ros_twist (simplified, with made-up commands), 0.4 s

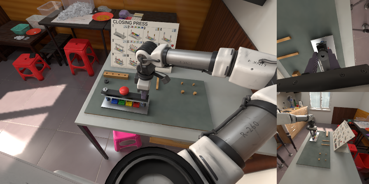R 616 104 926, 0 0 -100, -100 -8 0, 28. Base. Camera 242 22 1415, 60 18 -78, 29 -96 0

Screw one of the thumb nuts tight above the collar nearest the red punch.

twist: {linear: {x: -0.002, y: -0.001, z: 0.001}, angular: {x: 0.00, y: 0.00, z: -0.07}}
gripper: {position: 0.043}
cmd_vel: {linear: {x: 0.000, y: 0.000}, angular: {z: 0.000}}
